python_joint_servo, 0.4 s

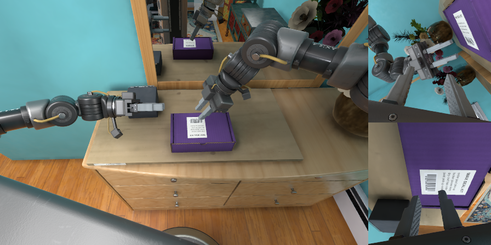R joints 92 4 -96 78 -60 16 46, 533 82 858, -11 44 -89, -85 -50 -15, 28. L joints 38 68 -64 116 -3 28 104, 472 203 911, 30 -95 -2, 69 23 -69, 47. Torso joints 637. Base. Head 16 52. Camera 123 23 1325, 59 17 -79, 28 -96 0
right.servo_j([1.609, 0.067, -1.672, 1.366, -1.055, 0.278, 0.803])
right.gripper.move(0.028)
left.servo_j([0.667, 1.183, -1.115, 2.025, -0.046, 0.488, 1.809])
left.gripper.move(0.047)
torso.move(0.637)
base.move(0.000, 0.000, 0.000)
head.move(0.286, 0.908)

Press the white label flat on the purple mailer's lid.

right.servo_j([1.704, 0.201, -1.618, 1.461, -1.141, 0.366, 0.796])
right.gripper.move(0.050)
left.servo_j([0.671, 1.202, -1.104, 2.037, -0.046, 0.494, 1.826])
left.gripper.move(0.050)
